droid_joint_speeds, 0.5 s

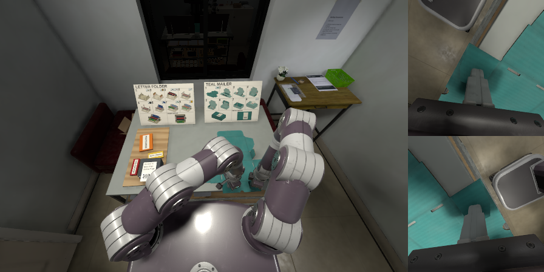R joints 24 48 33 111 0 -13 -95, 297 -297 23, 1 -1 -100, -94 34 -1, 0. L joints -56 59 22 80 1 18 -14, 297 -162 22, 0 -1 -100, 93 36 0, 0. Torso joints 848. Base. Camera 15 -5 866, 61 -2 -80, -4 -100 0

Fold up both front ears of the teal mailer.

[-0.03, -0.01, 0.02, 0.03, -0.02, -0.04, 0.08, 1.00, 0.01, -0.03, 0.03, 0.05, -0.01, -0.04, -0.04, 1.00, 0.000, 0.000, 0.000, 0.000]
